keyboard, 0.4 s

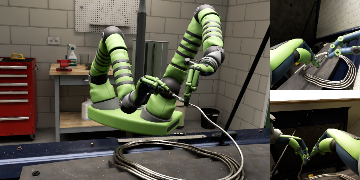R 117 187 811, 69 0 -72, -34 -88 -32, 0, tips 17 37 145, 15 50 143, 7 34 70. L 173 202 770, -33 84 -44, 34 54 77, 0, tips 14 -33 146, 14 -50 144, 7 -36 66. Camera 368, 1 22 97, 100 -5 0

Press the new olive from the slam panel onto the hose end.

R> d1
